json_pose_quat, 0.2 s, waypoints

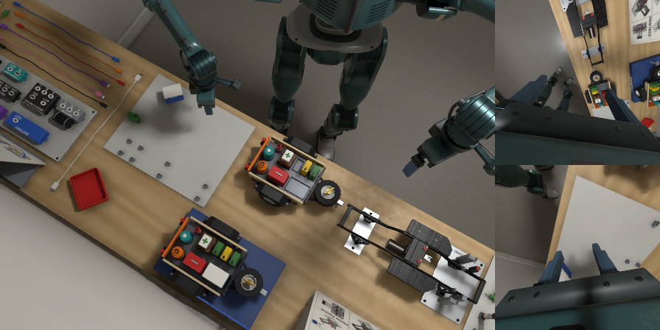R 303 -356 985, -1 0 -100, 99 15 -1, 55. L 516 187 1269, 0 0 -100, 57 -82 0, 110. Base. Camera 880 -163 2172, -32 -4 -95, -13 99 0
{"right": {"position": [0.303, -0.356, 0.985], "rotation": [0.003, -0.652, -0.758, 0.002], "gripper": 0.055}, "left": {"position": [0.516, 0.187, 1.269], "rotation": [0.001, -0.955, -0.296, -0.002], "gripper": 0.110}, "base": [0.000, 0.000, 0.000]}

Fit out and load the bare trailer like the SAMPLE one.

{"right": {"position": [0.275, -0.414, 0.983], "rotation": [0.003, -0.608, -0.794, 0.004]}}
